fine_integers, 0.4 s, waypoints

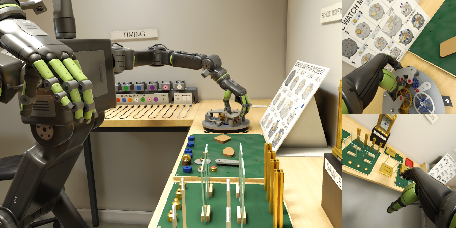R 350 -457 254, 0 0 -100, 100 0 0, 96, tips 15 -12 123, 21 106 124, 4 106 125, -13 107 122, -28 104 102. L 470 421 62, 2 3 -100, -98 19 -2, 38, tips 15 -20 124, 23 -70 125, 7 -75 125, -10 -43 56, -22 -42 51. Base. Camera 683 -835 344, -36 91 -21, 93 35 -5
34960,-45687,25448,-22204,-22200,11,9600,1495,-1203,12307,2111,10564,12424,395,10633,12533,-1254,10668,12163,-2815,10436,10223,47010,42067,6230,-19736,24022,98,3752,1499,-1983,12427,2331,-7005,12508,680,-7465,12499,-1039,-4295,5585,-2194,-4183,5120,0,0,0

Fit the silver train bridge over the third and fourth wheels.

34925,-45663,25466,-22208,-22203,1,9600,1492,-1200,12307,2112,10562,12425,393,10631,12533,-1256,10666,12164,-2816,10434,10224,47020,42031,5641,-19906,23953,43,2278,1817,-5461,11224,2195,-5137,11927,641,-5680,11897,-1061,-4329,5559,-2123,-4093,5197,11,-40,-3
